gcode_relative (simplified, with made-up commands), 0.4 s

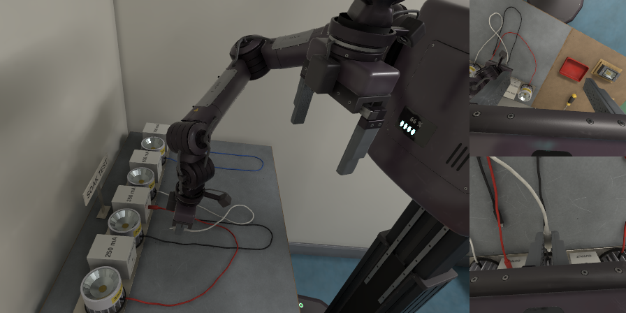R 451 -263 81, 14 -6 -99, 35 94 0, 10. L 305 -48 502, 0 0 -100, 0 100 0, 110. Base. Camera 564 217 719, -35 -71 -61, -93 35 13

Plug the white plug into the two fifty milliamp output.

T1 G91 G1 X63.7 Y48.7 Z-24.3 A0.4 B-0.2 C0.0 S0.0
